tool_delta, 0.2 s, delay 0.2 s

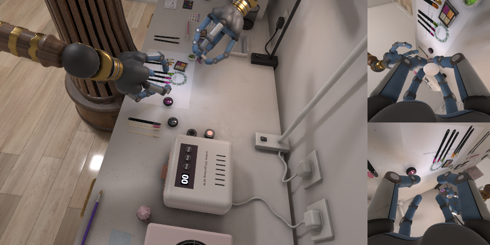R -47 584 544, 59 67 45, 47 -74 48, 66, tips 0 -43 179, 43 0 179, 0 42 178, -42 0 179. L 99 555 656, -62 61 -49, 21 74 64, 34, tips 0 29 180, 20 0 180, 1 -24 180, -37 -1 180. Camera 1442, 6 84 54, 100 -7 0

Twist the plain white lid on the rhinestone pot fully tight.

R511525491471498503499t500501500i500500500m500499500r500500500 L534485509532514500485t499483492i482504490m498519490r523503490
